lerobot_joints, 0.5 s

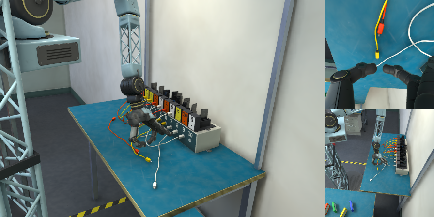R joints -10 75 -18 123 4 -16 11, 467 -158 879, 0 -32 -95, 98 -17 6, 13, tips 0 -19 158, 30 125 157, 0 17 160, -30 122 159. Torso joints 842. Camera -370 -868 1493, 74 56 -37, 61 -79 4
{"j1.pos": -10.2, "j2.pos": 74.7, "j3.pos": -18.1, "j4.pos": 123.2, "j5.pos": 4.4, "j6.pos": -15.8, "j7.pos": 11.3, "grip.pos": 9, "thumb_x.pos": 0.0, "thumb_y.pos": -19.4, "thumb_z.pos": 158.0, "index_x.pos": 30.3, "index_y.pos": 124.6, "index_z.pos": 157.2, "middle_x.pos": 0.0, "middle_y.pos": 17.3, "middle_z.pos": 160.0, "ring_x.pos": -30.3, "ring_y.pos": 122.4, "ring_z.pos": 159.1, "t1.pos": 842.0}

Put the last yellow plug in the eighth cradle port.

{"j1.pos": -9.9, "j2.pos": 79.0, "j3.pos": -17.4, "j4.pos": 119.9, "j5.pos": 5.1, "j6.pos": -17.0, "j7.pos": 11.7, "grip.pos": 9, "thumb_x.pos": 0.0, "thumb_y.pos": -19.6, "thumb_z.pos": 158.0, "index_x.pos": 30.3, "index_y.pos": 124.0, "index_z.pos": 157.8, "middle_x.pos": 0.0, "middle_y.pos": 17.4, "middle_z.pos": 159.9, "ring_x.pos": -30.3, "ring_y.pos": 125.7, "ring_z.pos": 155.9, "t1.pos": 842.1}
